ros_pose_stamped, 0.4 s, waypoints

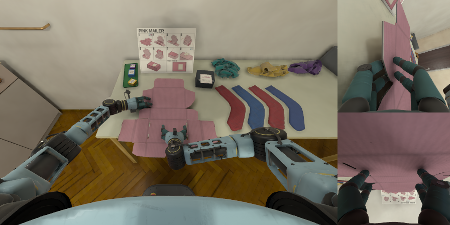R 422 -27 809, 79 -1 -61, 2 100 1, 99, tips 17 -59 131, 19 57 131, -19 58 131, -19 -58 131. L 609 121 821, 40 -87 -28, -29 -41 86, 1, tips 19 5 130, 19 -11 131, -19 -9 131, -19 8 131. Base. Head 0 54. Camera 123 1 1389, 58 0 -81, 0 -100 0
right_pose: {position: {x: 0.4221, y: -0.0273, z: 0.8091}, orientation: {x: 0.013, y: 0.897, z: 0.000, w: 0.442}}
right_gripper: {position: 0.0993}
right_thumb: {thumb_x: 0.0174, thumb_y: -0.0587, thumb_z: 0.1310}
right_index: {index_x: 0.0186, index_y: 0.0568, index_z: 0.1313}
right_middle: {middle_x: -0.0186, middle_y: 0.0578, middle_z: 0.1309}
right_ring: {ring_x: -0.0186, ring_y: -0.0578, ring_z: 0.1309}
left_pose: {position: {x: 0.6087, y: 0.1209, z: 0.8210}, orientation: {x: 0.799, y: -0.010, z: 0.258, w: 0.543}}
left_gripper: {position: 0.0006}
left_thumb: {thumb_x: 0.0185, thumb_y: 0.0054, thumb_z: 0.1305}
left_index: {index_x: 0.0186, index_y: -0.0114, index_z: 0.1315}
left_middle: {middle_x: -0.0186, middle_y: -0.0086, middle_z: 0.1311}
left_ring: {ring_x: -0.0186, ring_y: 0.0085, ring_z: 0.1306}
base: {forward: 0.0000, left: 0.0000, turn_left: 0.000}
head: {pan: -0.002, tilt: 0.950}

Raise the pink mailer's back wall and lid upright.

right_pose: {position: {x: 0.4220, y: -0.0279, z: 0.7999}, orientation: {x: 0.005, y: 0.899, z: -0.005, w: 0.438}}
right_gripper: {position: 0.1012}
right_thumb: {thumb_x: 0.0209, thumb_y: -0.0567, thumb_z: 0.1316}
right_index: {index_x: 0.0186, index_y: 0.0608, index_z: 0.1303}
right_middle: {middle_x: -0.0186, middle_y: 0.0581, middle_z: 0.1308}
right_ring: {ring_x: -0.0186, ring_y: -0.0581, ring_z: 0.1308}
left_pose: {position: {x: 0.6099, y: 0.1203, z: 0.8214}, orientation: {x: 0.800, y: -0.010, z: 0.257, w: 0.543}}
left_gripper: {position: 0.0341}
left_thumb: {thumb_x: 0.0185, thumb_y: 0.0236, thumb_z: 0.1311}
left_index: {index_x: 0.0186, index_y: -0.0290, index_z: 0.1303}
left_middle: {middle_x: -0.0186, middle_y: -0.0279, middle_z: 0.1300}
left_ring: {ring_x: -0.0186, ring_y: 0.0235, ring_z: 0.1314}
